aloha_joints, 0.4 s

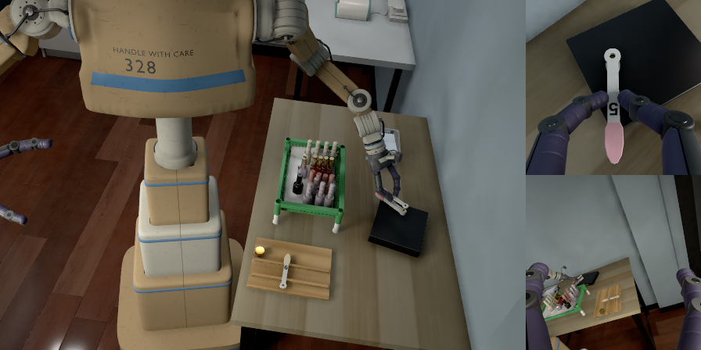R joints 34 49 -3 87 -78 38 154, 427 -246 478, 23 97 -7, 87 -24 -43, 126, tips 0 -74 146, 0 74 147. L joints -43 21 44 84 -27 -12 131, 133 648 68, 53 35 -77, 55 -83 1, 8, tips 0 12 146, 0 -12 147. Torso joints 633. Base. Camera 1113 33 1123, -71 15 -69, 14 99 7
[-0.758, 0.368, 0.760, 1.468, -0.474, -0.217, 2.288, 0.06, 0.000, 0.012, 0.146, 0.000, -0.012, 0.147, 0.595, 0.852, -0.055, 1.519, -1.363, 0.664, 2.686, 1.00, 0.000, -0.074, 0.146, 0.000, 0.074, 0.147, 0.633, 0.000, 0.000, 0.000]

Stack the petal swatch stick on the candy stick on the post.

[-0.743, 0.370, 0.750, 1.438, -0.465, -0.203, 2.273, 0.00, 0.000, 0.006, 0.143, 0.000, -0.003, 0.144, 0.594, 0.852, -0.054, 1.521, -1.363, 0.664, 2.687, 1.00, 0.000, -0.074, 0.146, 0.000, 0.074, 0.147, 0.633, 0.000, 0.000, 0.000]
